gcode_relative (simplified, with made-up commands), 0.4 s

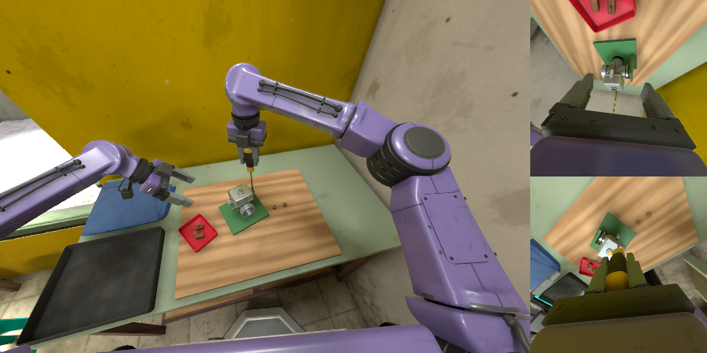R 530 15 280, 0 0 -100, -28 -96 0, 30. L 488 212 199, 9 -64 -77, 99 14 0, 85. Base. Camera 129 -5 640, 67 -5 -74, -7 -100 0

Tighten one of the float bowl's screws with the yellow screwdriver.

T1 G91 G1 X0.3 Y-1.5 Z-0.2 A0.0 B-0.1 C51.6 S0.0
